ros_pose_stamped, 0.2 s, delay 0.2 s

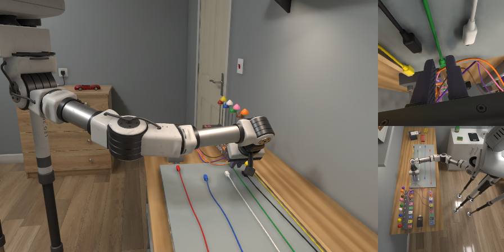R 832 197 47, -27 62 -74, -92 -40 0, 15. Base. Camera 837 -734 442, -18 95 -28, 98 19 3
pose: {position: {x: 0.8323, y: 0.1969, z: 0.0471}, orientation: {x: -0.780, y: 0.512, z: 0.301, w: 0.197}}
gripper: {position: 0.0147}
base: {forward: 0.0000, left: 0.0000, turn_left: 0.000}

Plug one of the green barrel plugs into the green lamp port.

pose: {position: {x: 0.8300, y: 0.1997, z: 0.0331}, orientation: {x: -0.780, y: 0.512, z: 0.301, w: 0.197}}
base: {forward: 0.0000, left: 0.0001, turn_left: 0.000}
